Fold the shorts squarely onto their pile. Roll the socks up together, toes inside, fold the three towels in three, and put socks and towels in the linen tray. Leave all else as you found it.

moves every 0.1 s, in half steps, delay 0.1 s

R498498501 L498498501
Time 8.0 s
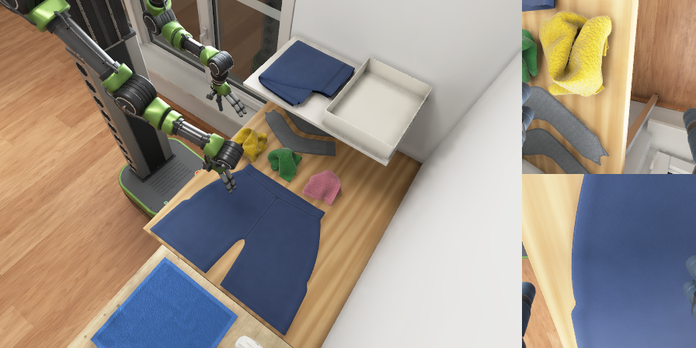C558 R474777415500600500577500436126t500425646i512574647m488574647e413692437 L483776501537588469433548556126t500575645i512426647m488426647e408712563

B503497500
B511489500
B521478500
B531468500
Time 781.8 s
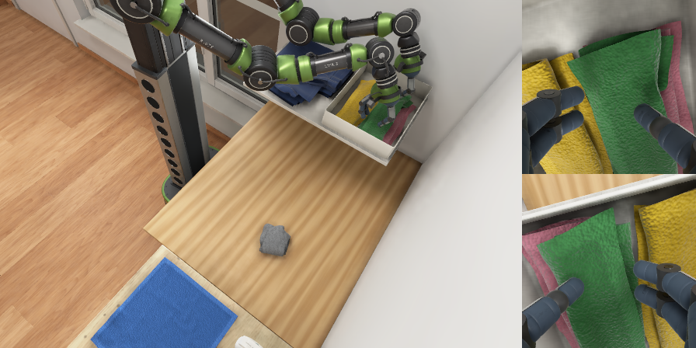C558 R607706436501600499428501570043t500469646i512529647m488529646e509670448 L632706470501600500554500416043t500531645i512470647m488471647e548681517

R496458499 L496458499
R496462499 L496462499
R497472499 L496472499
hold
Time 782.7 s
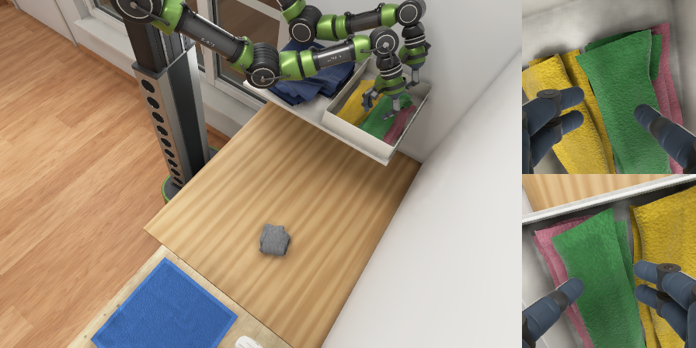C558 R607699436501600499428501570043t500469646i512529647m488529646e511668448 L632698470501600500554500416043t500531645i512470647m488471647e550679516

R473454496 L489452498500502500500
R458444493 L482444498
R439448489 L477446500500508500500
R428456487 L472456503500514500500
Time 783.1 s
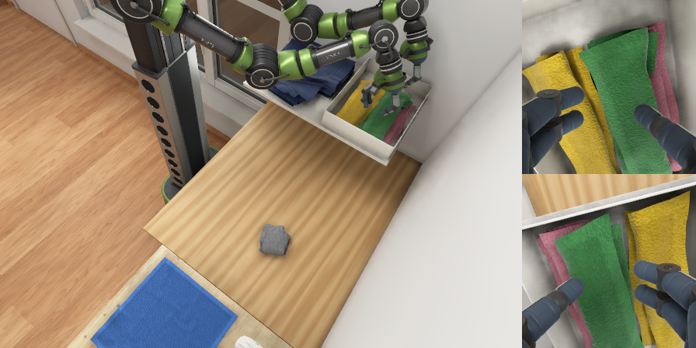C558 R603692436501600499428501570043t500469646i512529647m488529646e509670448 L631691470501600500553499415043t500531645i512470647m488471647e551677515

R420468483 L470468506500516500500
R418472482 L471474508500516500500
R416478482 L473480507500514500500
R418482482 L473482507501512502500
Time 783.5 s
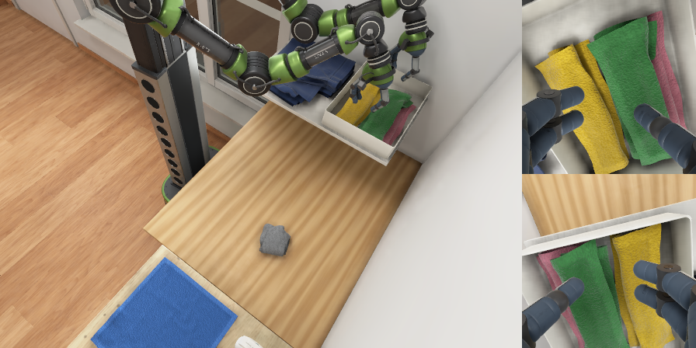C558 R590686433501600499428502570043t500469646i512529647m488529646e503678447 L627686471501600500546499411043t500531645i512470647m488471647e551677516

R429486484 L475486507501510502500
R443488488 L480488505
R464492493 L486492503500504500500
R480496496
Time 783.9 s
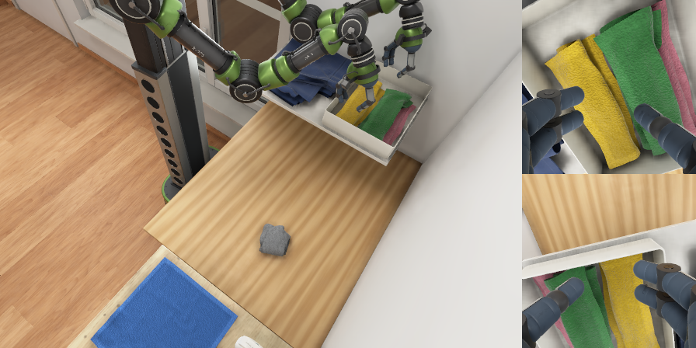C558 R579684431501600499428501570043t500469646i512529647m488529646e498682446 L623684472500600500541500409043t500531645i512470647m488471647e551678516

hold
hold
hold
B500497498
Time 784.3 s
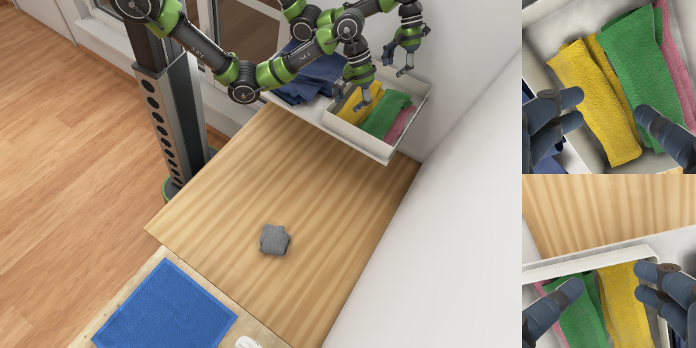C558 R578684430501600499428501570043t500469646i512529647m488529646e498682446 L623684472500600500540500409043t500531645i512470647m488471647e551678516

B499487491
B499473481
B498460472
B497451464
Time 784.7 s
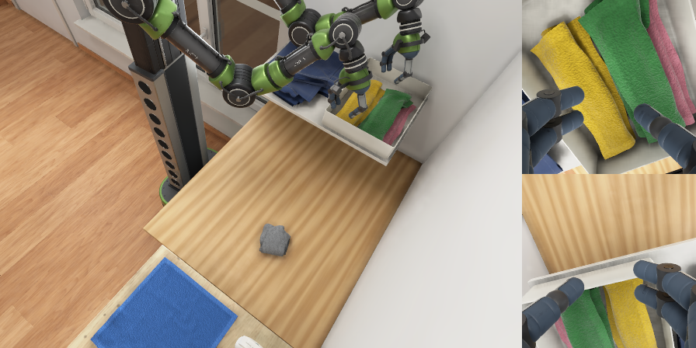C558 R570684417500600498432501573043t500469646i512529647m488529646e489683434 L616684456500600499536499407043t500531645i512470647m488471647e545678501

B496444460
B496441458
B496442459
B496448462
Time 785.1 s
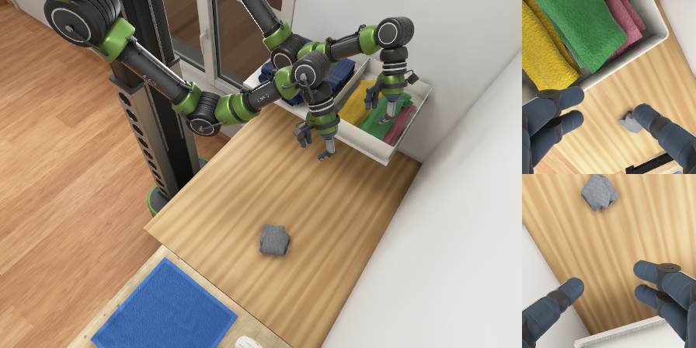C558 R537684373501600499443501582043t500469646i512529647m488529646e465683408 L589683405501600500522500402043t500531645i512470647m488471647e530678468

B496456467
B497467475
B499479484
hold
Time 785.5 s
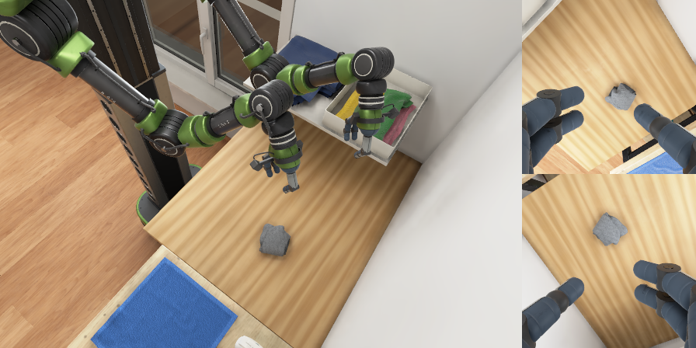C558 R521683358501600499448501586043t500469646i512529647m488529646e449682394 L575683386501600500516500401043t500531645i512470647m488471647e518678449

hold
hold
hold
hold
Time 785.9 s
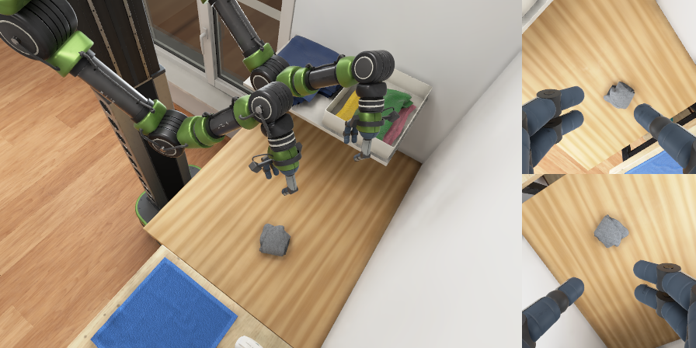C558 R524684359500600499448501586043t500469646i512529647m488529646e449682394 L578684388500600499516499401043t500531645i512470647m488471647e518678449

hold
hold
hold
hold
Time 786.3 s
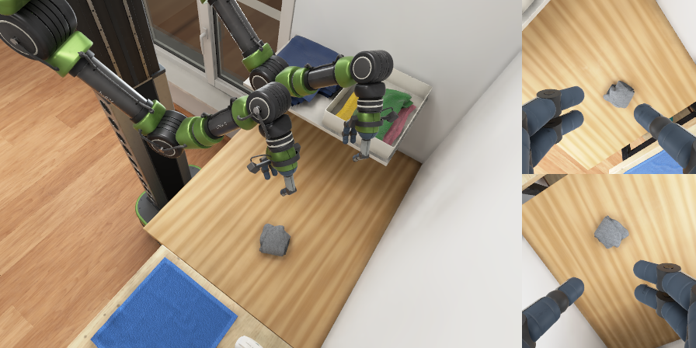C558 R522684358501600499449501586043t500469646i512529647m488529646e448682394 L575683386500600500516500401043t500531645i512470647m488471647e518678448

hold
hold
hold
hold
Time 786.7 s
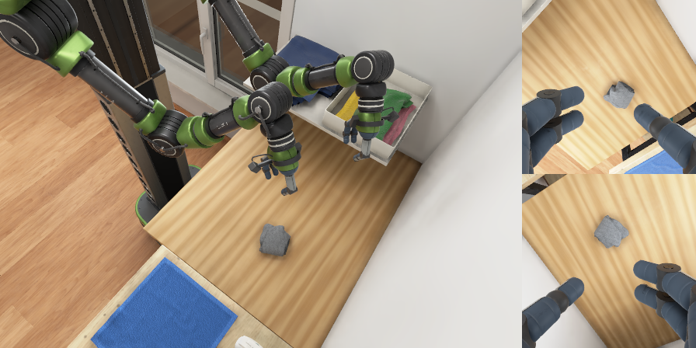C558 R523684359500600499449501586043t500469646i512529647m488529646e448682394 L577684387500600500516500401043t500531645i512470647m488471647e518678449

R494500499 L494498499
R494508499e501508497 L494508499e502508499
R496524501e502524499 L496524501e502522499
R498544501e501540497 L498544501e502540499
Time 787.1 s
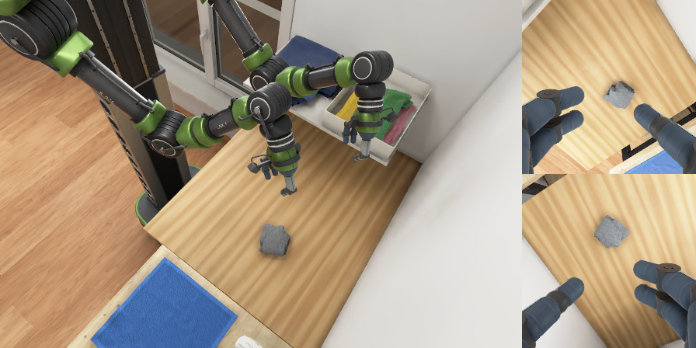C558 R522685358500600499449501586043t500469646i512529647m488529646e448684394 L576685387500600500516500401043t500531645i512470647m488471647e518679449

R498558501e497552499 L498558501e500552500
R498562501e499556498 L498560501e500554500
R497558499e499556498 L496558501e500554500
R496554501e501554497 L496554501e502552499
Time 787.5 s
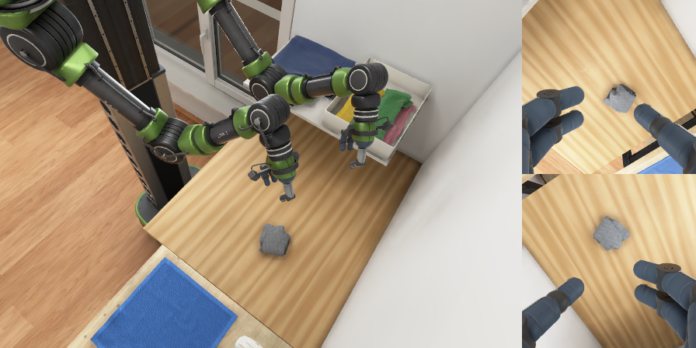C558 R523695358500600499449501586043t500469646i512529647m488529646e448693394 L576695387500600500516500401043t500531645i512470647m488471647e517689449

R496554501e501552497 L496552501e502552499
R496552501e501552497 L496552501e502550499
R496548501e503550498 L496548501e503548498
R497536499e507544496 L497536499e506542494
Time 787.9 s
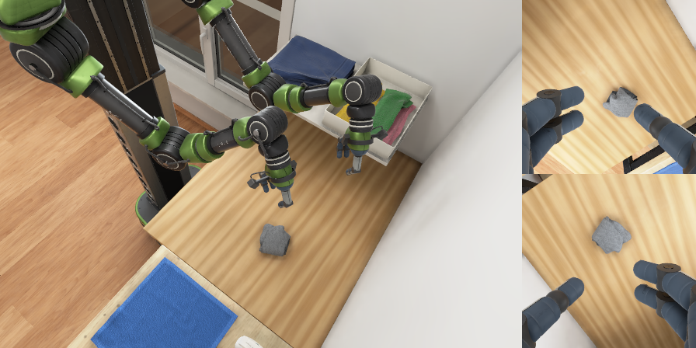C558 R522705358500600499449501586043t500469646i512529647m488529646e448702394 L576705387500600500516500401043t500531645i512470647m488471647e517698449

hold
hold
hold
hold
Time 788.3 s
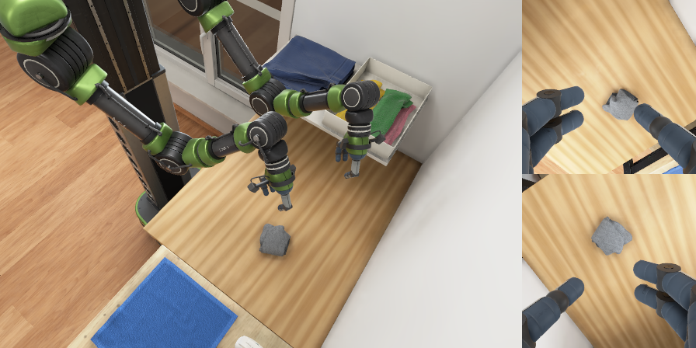C558 R523707358500600499449501586043t500469646i512529647m488529646e449705394 L576707387500600500516500401043t500531645i512470647m488471647e518701448

R484508501501502497500t500494500i500506500m500506500 L487506499t500506500i500494500m500494500
R469516501499504496500t500486500i500514500m500514500 L479516495t500514500i500486500m500486500
R452530501500506493500t500478500i500522500m500522500 L469530490t500522500i500478500m500478500
R438542501499508491500t500474500i500526500m500526500 L461540485t500526500i500474500m500473500
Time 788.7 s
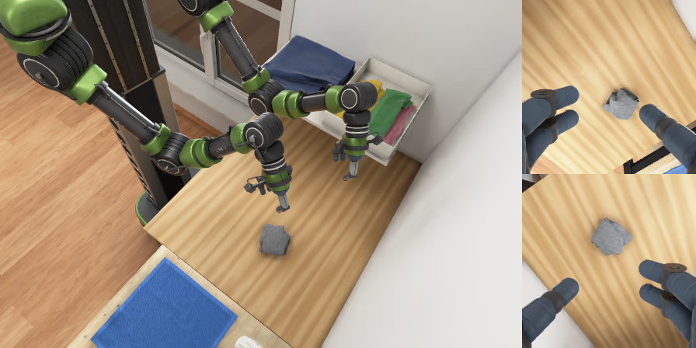C558 R519709358503600499450502587066t500458646i512541647m488541647e445709394 L574709386500600500516500401066t500542646i512459647m488459647e516703449

R430550499501508490500t500475500i500528499m500524500 L453546483t500526500i500472500m500476500
R426552501499510488500t500481500i500520500m500522500 L452548482500502500500t500521500m500478500
R426554501499510488500t500487499i500514499 L451550480i500487499m500486499
R429556502499510488500t500493499 L452552482
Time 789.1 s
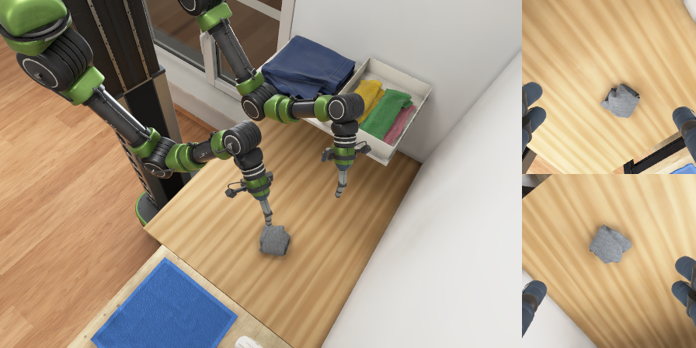C558 R508718358509600498455506589120t500432646i512568647m488569647e431718397 L567717383500600500515500401121t500570646i512432647m488431647e510708450

R433560501499510488500 L451554480
R436562505499510488500 L451556480
R438566505499512488500 L449558478500502500500
R442568507500512486500 L448560477
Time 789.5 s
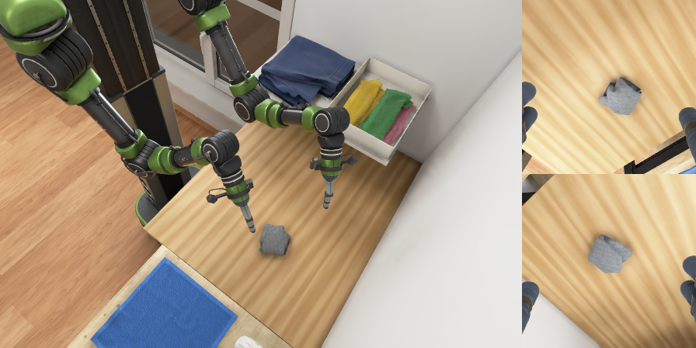C558 R497728358516599497461509592125t500429645i512571647m488571647e416725401 L559727379500600500515500401125t500571646i512430647m488429646e503712451

R451572509500512486500 L446562476
R457574512499512484500 L447564475500502500500
R466576513502518482500 L447564475502506499500
R472580516504522478500 L450566476504512499500
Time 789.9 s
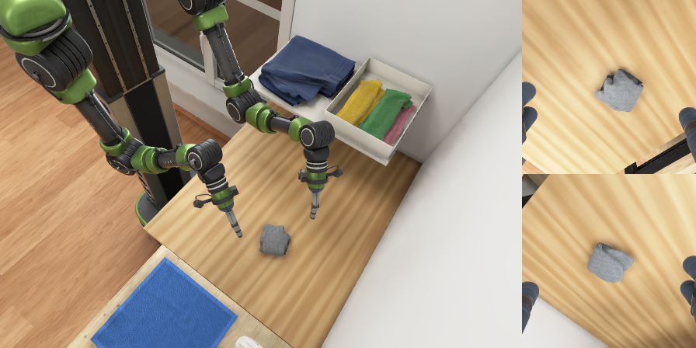C558 R490741360525597496469512594125t500428645i512571647m488571647e400729407 L550737375500600500513500401125t500571646i512430647m488429646e497716453

R475582517508524476500 L449566474506516498500
R478584517508526476500 L451566473507516500500
R480584516509526474500 L451566473509516499500
R482584517509526474500 L453564473509518499500
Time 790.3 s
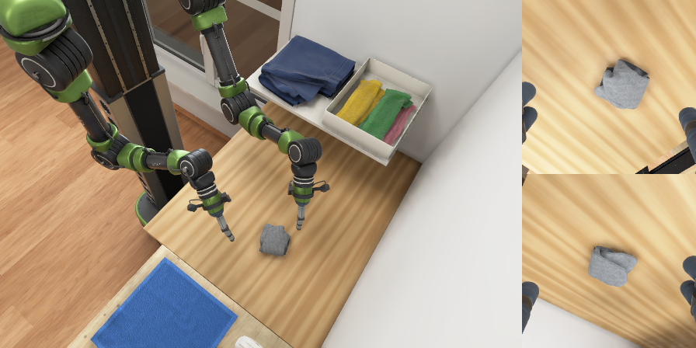C558 R487755362537593496485510598125t500428645i512571647m488571647e387730412 L542749370501600505504505400125t500571646i512430647m488429646e493717452

R484586516508526473500 L453564473509518499500
R486586514508528473500 L454564475507518500500
R487588513509528474500 L456564474507518500500
R492584513508526476500 L459562475507516500500
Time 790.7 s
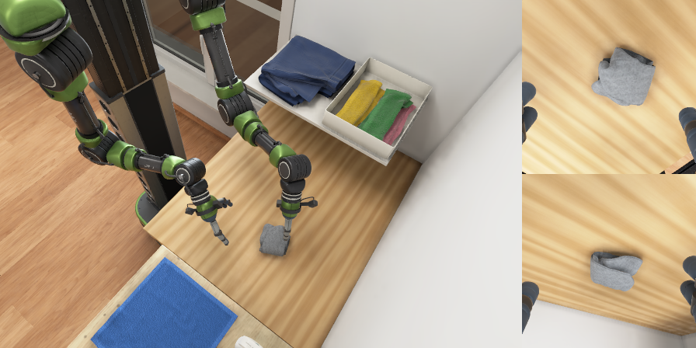C558 R485769364550586494502506600125t500428645i512571647m488571647e377730416 L535760366502599510494510401125t500571646i512430647m488429646e490717450

R495572511507522478500 L464552478507514500500
R497556507505516482500 L473540485506512501500
R498534504 L484524491
hold
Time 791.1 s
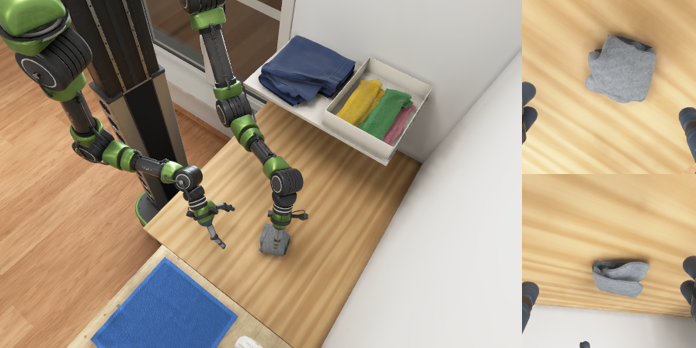C558 R485780365558581491513501599125t500428645i512571647m488571647e373729417 L530768362502599514486514402125t500571646i512430647m488429646e489716447

R499504503502502499500
hold
hold
hold
hold
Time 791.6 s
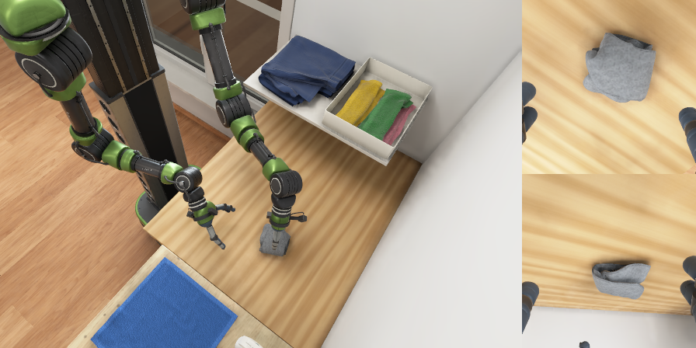C558 R485780365559581491514500599125t500428645i512571647m488571647e373729417 L530768362502599513486514402125t500571646i512430647m488429646e489716447

hold
R501498502 L499498503
R502498503 L501498504
hold
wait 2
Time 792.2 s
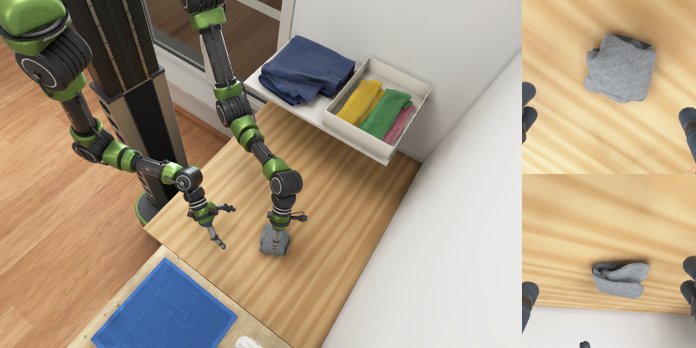C558 R485780365558581491514501599125t500428645i512571647m488571647e374729417 L530768362502599513486514402125t500571646i512430647m488429646e489716447

L498508501
L498518501
L497534502
L498546504497500499500
L498554504
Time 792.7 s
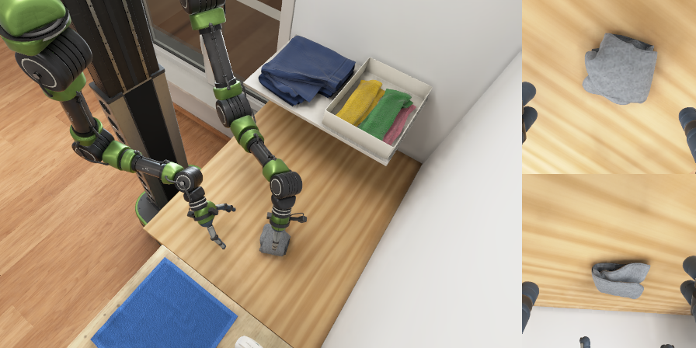C558 R485780365558581491514501599125t500428645i512571647m488571647e374729417 L530772362502599513486514402125t500571646i512430647m488429646e489716448

L498556504497502499500
L498556504497502499500
L498556504497502499500
L498556504
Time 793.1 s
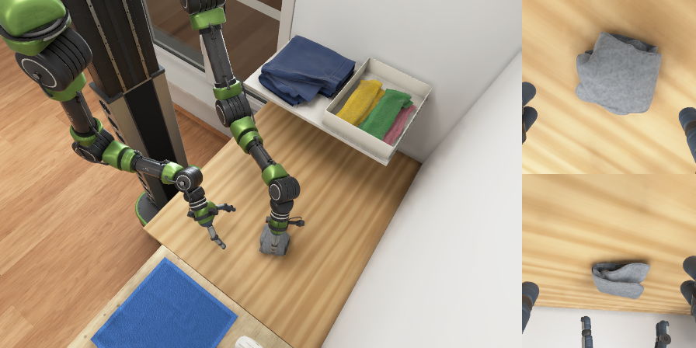C558 R485780365558581491514501599125t500428645i512571647m488571647e374729417 L530781363502599512485512402125t500571646i512430647m488429646e489716448

L497556502496502501500
L497556502
L499556503
L499556503
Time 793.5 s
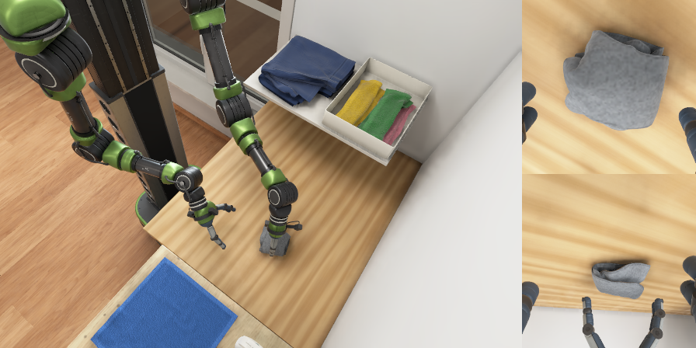C558 R485780365558581491514501599125t500428645i512571647m488571647e374729417 L530792363502599510484511402125t500571646i512430647m488429646e489716448

L498554501
L498546501
L498536501
L499520503
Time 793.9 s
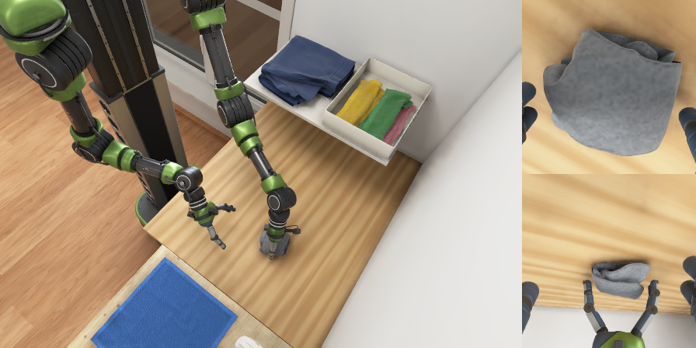C558 R485780365558581491514501599125t500428645i512571647m488571647e374729417 L530800363502599510484511402125t500571646i512430647m488429646e491714445

hold
hold
hold
hold
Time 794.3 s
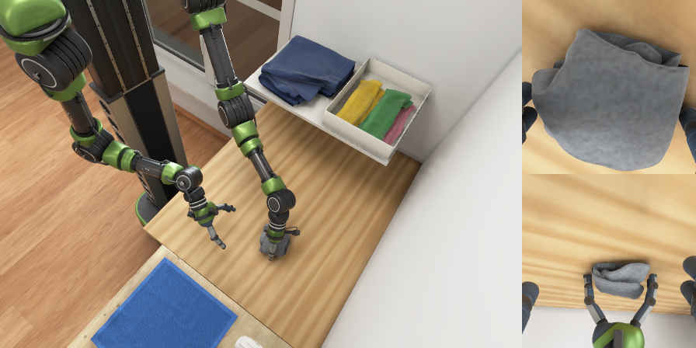C558 R485780366558581491514501599125t500428645i512571647m488571647e374729417 L530802363502599510484510402125t500571646i512430647m488429646e491714445

L498500501t500497500i500504500m500505500
Lt500489500i500512500m500513500
L499498498
Lt500490499i500511500m500512500
L498498501502500499500t500490499i500511500m500512500
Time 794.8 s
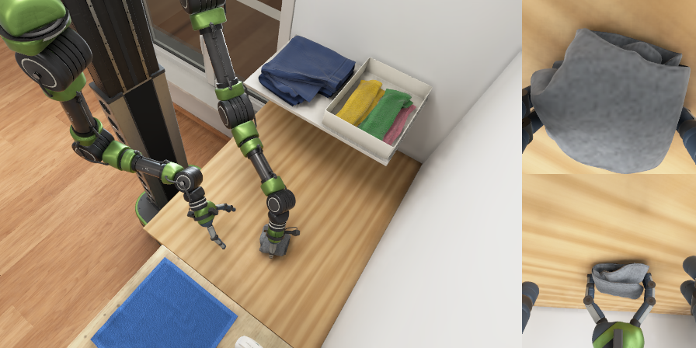C558 R485780365558581491514500599125t500428645i512571647m488571647e374729417 L530802362502599510484510402102t500561646i512442647m488442647e491713444

L498500501t500489500i500511500m500512500
Lt500488500i500511500m500512500
Lt500488500i500511500m500512500
L500498500t500489500i500511500m500512500
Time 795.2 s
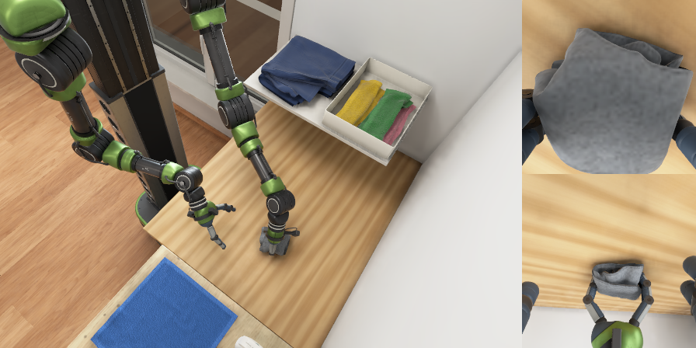C558 R485780365558581491514501599125t500428645i512571647m488571647e374729417 L530802362502599511484511402076t500548646i512454647m488456647e491713444

Lt500488500i500512500m500512500
L498498501503500501500t500488500i500512500m500512500
L498498501t500488500i500512500m500512500
Lt500488500i500512500m500511500
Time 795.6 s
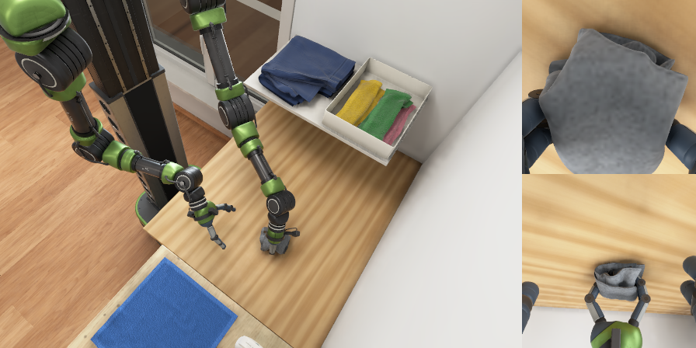C558 R485780365558581491514501599125t500428645i512571647m488571647e374729417 L530802362502599512484512402049t500534646i512467647m488469647e492712443

Lt500493500i500506500m500505500
L498500501t500494500i500506500m500504500
L497500499502500499500t500497499i500503499
Lt500492498i500507499m500506499
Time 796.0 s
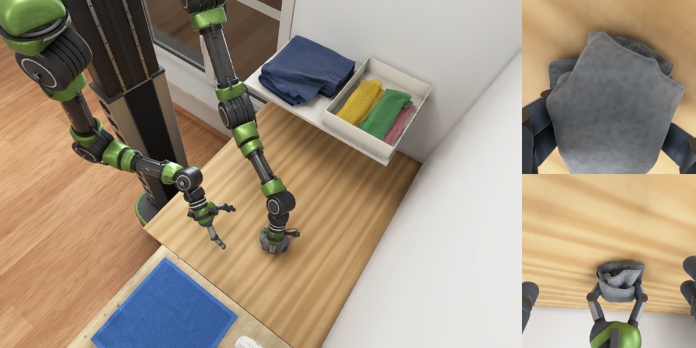C558 R485780365558581491514501599125t500428645i512571647m488571647e374729417 L530802362502599512484513402035t500527646i512474647m488475647e492712442

Lt500487496i500510497m500510497
L498498501t500487496i500511497m500511497
L500498500503500501500
Lt500497500i500504500m500504500
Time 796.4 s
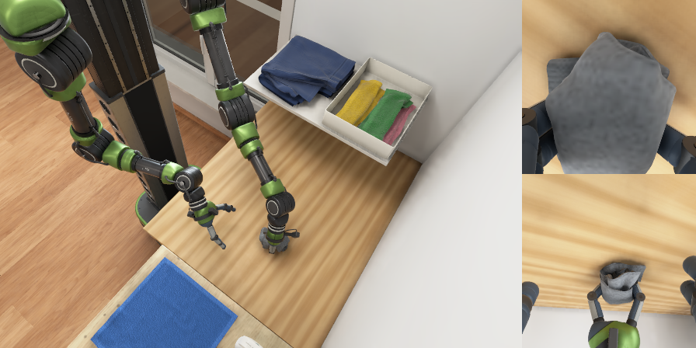C558 R485780365558581491514500599125t500428645i512571647m488571647e374729417 L529803362503599513484514402016t500516642i512482645m488484644e492711441

Lt500500501i500502501m500501501
L498498501502500499500t500501502i500500501m500499501
Lt500501501i500501500
L498500501503500498500
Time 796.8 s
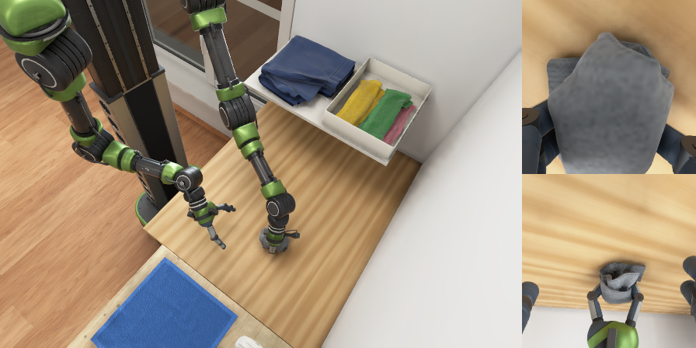C558 R485780365558581491514500599125t500428645i512571647m488571647e374729417 L529802361503599515484515402020t500519645i512481646m488483646e492711440

Li500501500
L500500500504500499500t500500501
hold
L497498499504500499500i500501500m500499501
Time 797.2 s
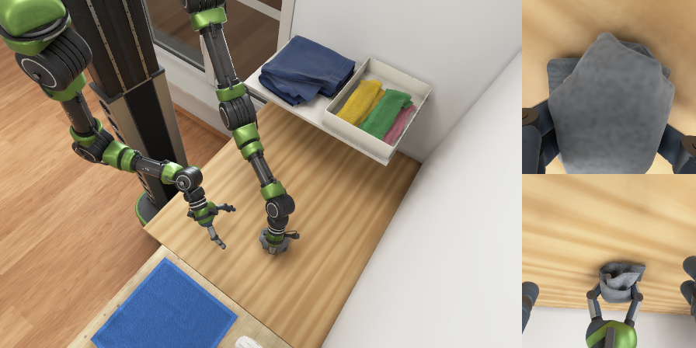C558 R485780365558581491514501599125t500428645i512571647m488571647e374729417 L530803361503599517484517403021t500520645i512481646m488483646e493709438

Lm500500501
L497498499504500499500
L498500501504500499500
L498500501506500498500
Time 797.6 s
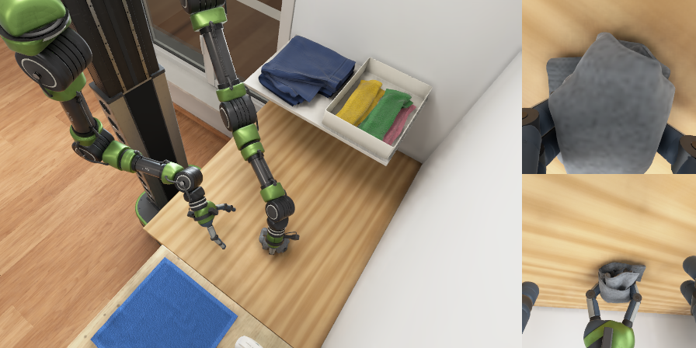C558 R485780365558581491514501599125t500428645i512571647m488571647e374729417 L529803361503598519484520403021t500520646i512481647m488482647e493707436

L498498501
L498498501504500499500
hold
hold
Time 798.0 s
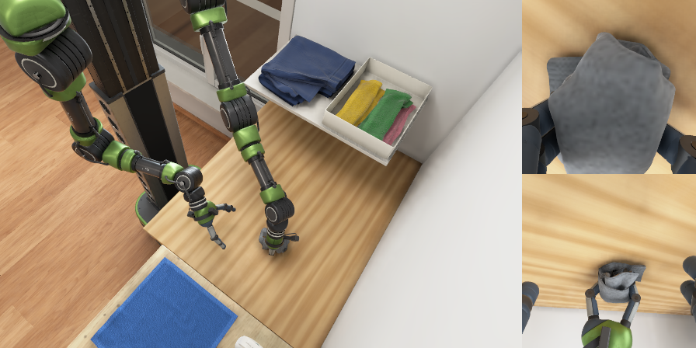C558 R485780365558581491514500599125t500428645i512571647m488571647e374729417 L529803361504597522484522404021t500520646i512481647m488483647e494705434

hold
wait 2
L499492503
L499482503
L501470504
